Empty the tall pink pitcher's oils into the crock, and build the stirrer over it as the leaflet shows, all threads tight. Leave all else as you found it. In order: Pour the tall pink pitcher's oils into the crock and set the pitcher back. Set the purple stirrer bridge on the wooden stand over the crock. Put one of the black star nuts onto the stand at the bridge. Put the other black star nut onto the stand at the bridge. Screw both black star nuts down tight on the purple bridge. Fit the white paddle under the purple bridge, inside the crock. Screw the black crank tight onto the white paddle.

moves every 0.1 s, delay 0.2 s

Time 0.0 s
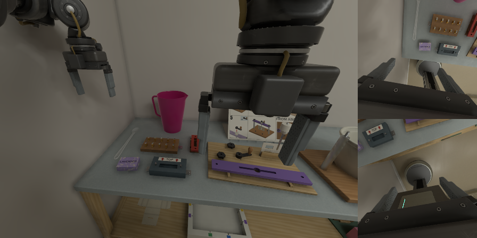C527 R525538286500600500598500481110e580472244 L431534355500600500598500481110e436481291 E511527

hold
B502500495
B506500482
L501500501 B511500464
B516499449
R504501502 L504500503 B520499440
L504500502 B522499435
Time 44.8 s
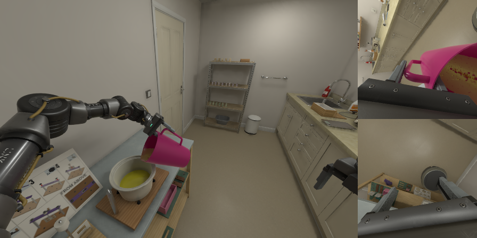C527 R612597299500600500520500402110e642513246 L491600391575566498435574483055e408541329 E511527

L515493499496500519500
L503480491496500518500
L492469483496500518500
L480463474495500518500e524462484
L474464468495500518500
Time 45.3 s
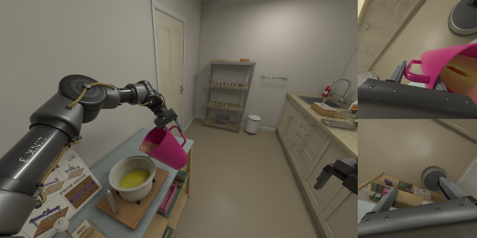C527 R612597299500600500520500402110e641513246 L498598391552585492416550478055e436530330 E511527

L469472463495500518500e511464481
L466481459495500518500e505469483
L463492455495500518500e497476487
L461498453495501518500
L461502454494501517500
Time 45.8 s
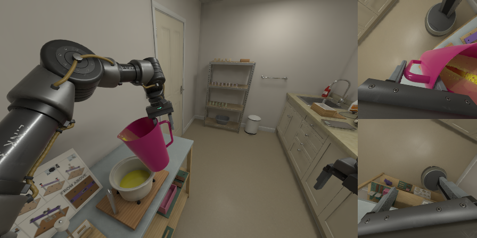C527 R612597299500600500520500402110e642513247 L486583376524596485405519474055e443512322 E511527

L465502458495500515500
L474502468496500511500
L484501480497501507500
L492501490498501504500
hold
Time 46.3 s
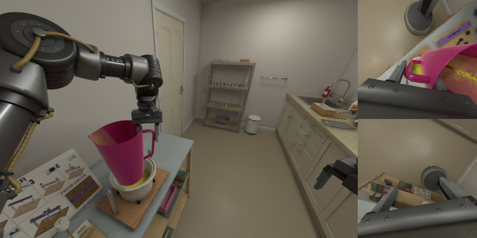C527 R613597299500600500520500402110e642513247 L469583355497598478404492474055e437503316 E511527

hold
L500499499500500501500
hold
hold
L500499500499500501500
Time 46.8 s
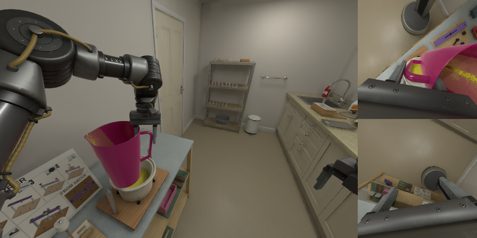C527 R612597299500600500520500402110e642513246 L468584353495597477404489474055e436502315 E511527

hold
hold
L500500499500500502500
hold
L499499499500500501500
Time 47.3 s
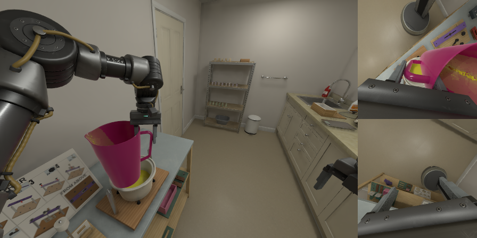C527 R612597299500600500520500402110e642513246 L468583353495597477404488474055e437502315 E511527

hold
hold
hold
hold
L500499499
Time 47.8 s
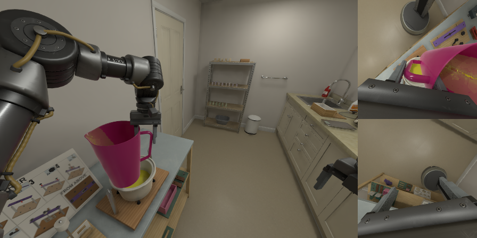C527 R612597299500600500520500402110e642513246 L468583353494597477404488474055e437502315 E511527

hold
hold
hold
hold
hold
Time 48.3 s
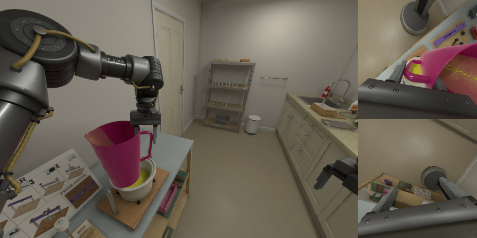C527 R612597299500600500520500402110e642513246 L468583353494597477404488474055e437502315 E511527

hold
hold
hold
hold
hold
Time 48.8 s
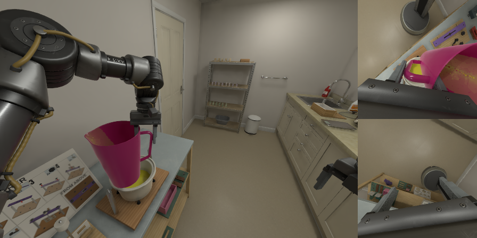C527 R612597299500600500520500402110e642513246 L468583353494597477404488474055e437502315 E511527

hold
hold
hold
hold
hold
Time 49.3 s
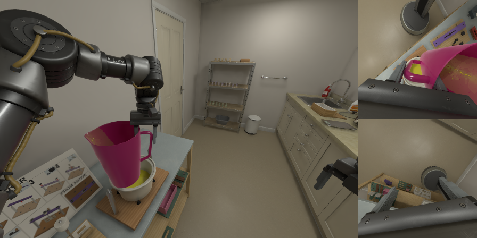C527 R612597299500600500520500402110e642513246 L468583353494597477404488474055e437502315 E511527

hold
hold
B500500505
B500500515
B500500527
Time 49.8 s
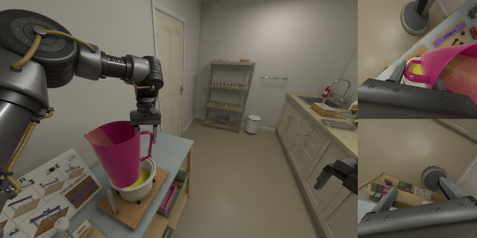C527 R612597299500600500520500402110e642513246 L468583353494597477404488474055e437502315 E511527

R498499501 L497500500 B500500537
B500500546
R497499501 B500500554
L498499499 B500500562
B500500568
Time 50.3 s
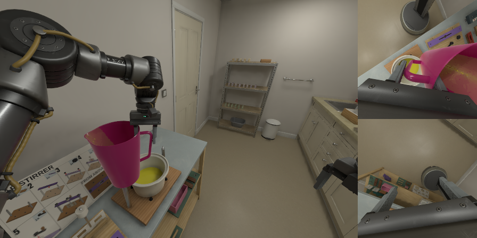C527 R612597299500600500520500402110e642513243 L467584353494597477404488474055e439502316 E511527

B500500573
R499500500 B500500576
B500500578
B500500578
L499499499 B500500578
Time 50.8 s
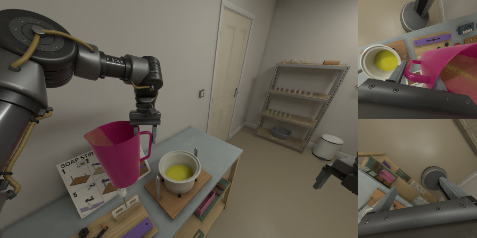C527 R612597300500600500520500402110e642513242 L467584353494597477404488474055e440502317 E511527

B500500576
B500500572
B500500566
B500500559
L501499499 B500500552
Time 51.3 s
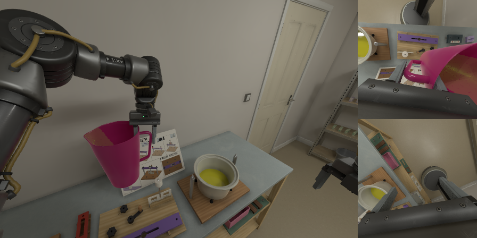C527 R612597300500600500520500402110e642513243 L467584353494597477404488474055e439502316 E511527

B500500544
R501500498 B500500534
L502499499 B500500523
R502500498 B500500513
L503498499
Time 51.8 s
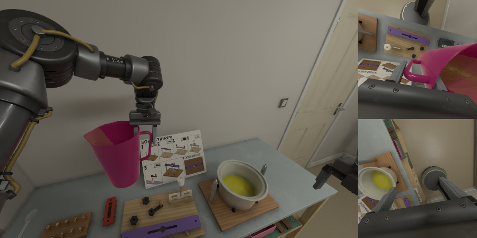C527 R612597299500600500520500402110e642513245 L467584353494597477404488474055e438502315 E511527

hold
R501500499
hold
hold
hold
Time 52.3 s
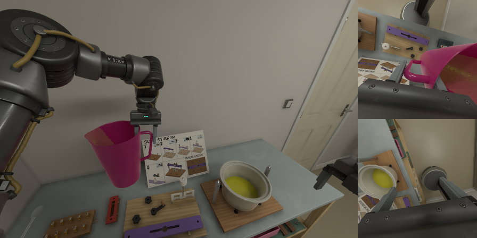C527 R612597299500600500520500402110e641513247 L468583353494597477404488474055e437502315 E511527

hold
hold
hold
hold
hold
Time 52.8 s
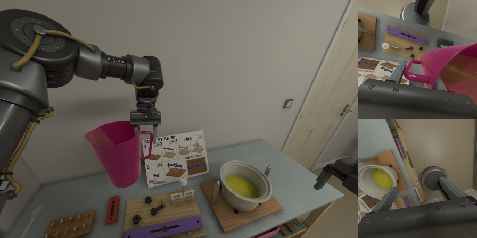C527 R612597299500600500520500402110e642513246 L468583353494597477404488474055e437502315 E511527

hold
hold
hold
hold
hold
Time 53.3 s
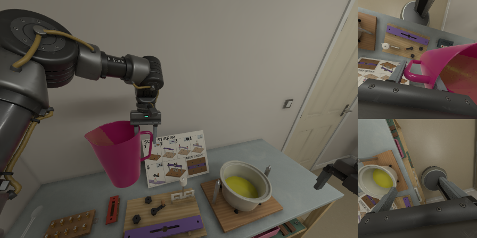C527 R612597299500600500520500402110e642513246 L468583353494597477404488474055e437502315 E511527

hold
hold
hold
hold
hold
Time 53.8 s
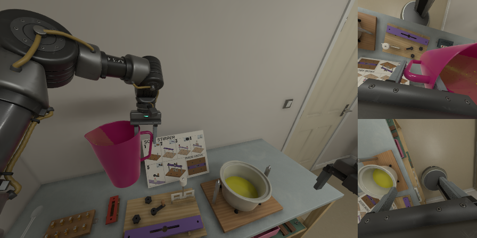C527 R612597299500600500520500402110e642513246 L468583353494597477404488474055e437502315 E511527

hold
hold
L494501500500496501500
L487504501500491501500
L476509503500483501500
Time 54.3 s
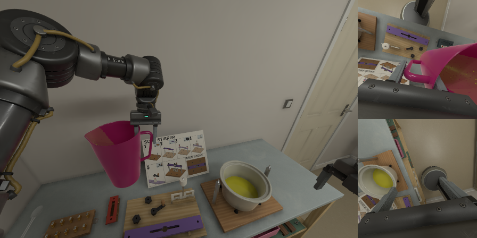C527 R612597299500600500520500402110e642513246 L468583353494597477404488474055e437502315 E511527

L466513505500477500500
L459516505500473500500
L456517506500472500500
L457516506500472501500
L458516505499471501500
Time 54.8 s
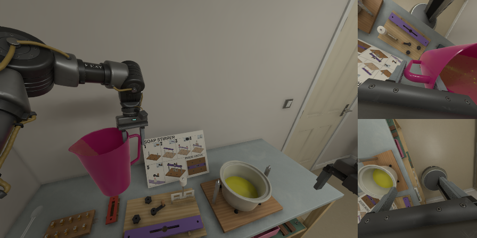C527 R612597299500600500520500402110e642513246 L453589355503597476419488442055e422507317 E511527

L459516505499471501500
L459516506500471501500
L458516507500471501500e463517490
L457516507499471501500e466517489
L457516507499472501500e468518488
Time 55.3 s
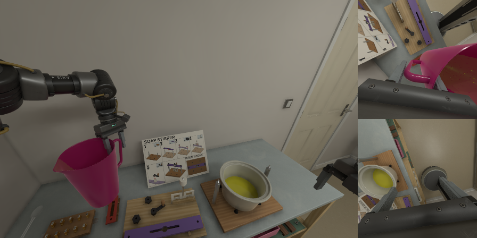C527 R612597299500600500520500402110e642513246 L432598358514597481457488410055e399517315 E511527

L458516506499472501500e470518488
L458516507500471501500e471518487
L458516507500471500500e473517487
L457516507499471500500e477517488
L456516506499471500500e479517489
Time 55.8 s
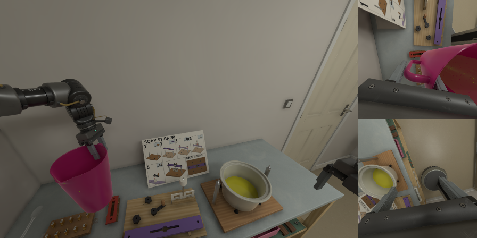C527 R612597299500600500520500402110e642513246 L411606362521597490506489401055e383526310 E511527

L456516507499471501500e481518489
L457516508500472501500e483518490
L457516507500472500500e486516492
L457516507500471500500e487516492
L457515507499471500500e489518493
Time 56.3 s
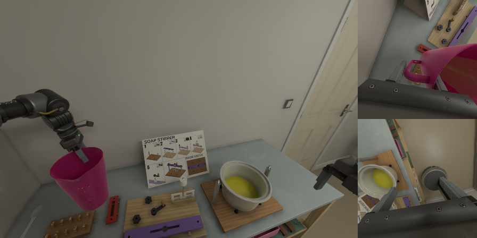C527 R612597299500600500520500402110e642513246 L389615366523597502554489416055e372536304 E511527

L456516507499471500500
L456516507499471500500
L456516507500471500500
L456516507500471500500
L456516506500472500500
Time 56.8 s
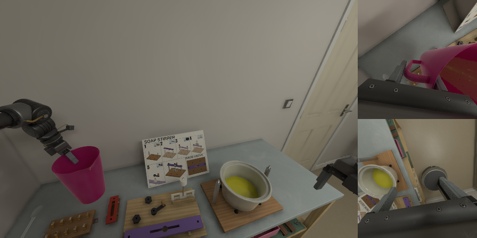C527 R612597299500600500520500402110e642513246 L367623370519597513588489453055e367544301 E511527

L456516506500472500500
L458517506500473500500
L468523505500479500500
L479529504500486500500
L491535502500493500500
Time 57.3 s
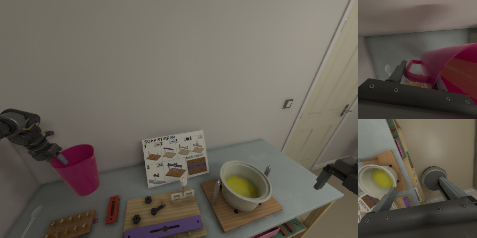C527 R612597299500600500520500402110e642513246 L345632373511597521599489500055e368553304 E511527

L498535500
L501526499
L501514499
L501504499
hold
